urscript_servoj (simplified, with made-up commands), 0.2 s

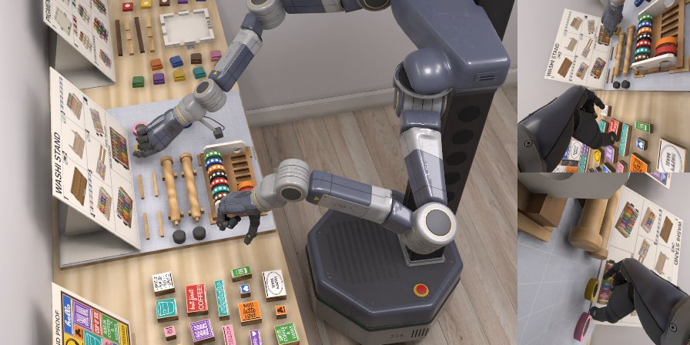R joints 10 72 -100 55 15 -34 14, 730 -39 46, 68 -41 -60, 52 86 0, 41, tips 15 8 124, 15 85 126, 7 43 74, -10 40 66, -21 39 59. L joints 77 72 -74 97 75 -66 -33, 521 369 162, 22 26 -94, -75 66 0, 34, tips 15 -13 124, 15 -80 126, 6 -44 74, -10 -40 66, -21 -39 60. Torso joints 545. Base. Camera 567 1299 1476, -7 -64 -77, -99 13 -2
right: servoj([0.1827, 1.2527, -1.7409, 0.9597, 0.2588, -0.5943, 0.2441])
right: rq_move(147)
right: set_thumb([0.015, 0.008, 0.124])
right: set_index([0.015, 0.085, 0.126])
right: set_middle([0.007, 0.043, 0.074])
right: set_ring([-0.010, 0.040, 0.066])
right: set_little([-0.021, 0.039, 0.059])
left: servoj([1.3444, 1.2594, -1.2895, 1.6904, 1.3051, -1.1520, -0.5813])
left: rq_move(165)
left: set_thumb([0.015, -0.013, 0.124])
left: set_index([0.015, -0.080, 0.126])
left: set_middle([0.006, -0.044, 0.074])
left: set_ring([-0.010, -0.040, 0.066])
left: set_little([-0.021, -0.039, 0.060])
set_torso([0.545])
set_base([0.000, 0.000, 0.0000])

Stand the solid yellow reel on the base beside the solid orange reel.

right: servoj([0.1808, 1.2473, -1.7393, 0.9529, 0.2542, -0.5895, 0.2471])
right: rq_move(151)
right: set_thumb([0.015, 0.011, 0.124])
right: set_index([0.015, 0.082, 0.126])
right: set_middle([0.007, 0.044, 0.074])
right: set_little([-0.021, 0.039, 0.060])
left: set_index([0.015, -0.081, 0.126])
left: set_middle([0.006, -0.043, 0.074])
set_base([0.000, 0.000, -0.0001])
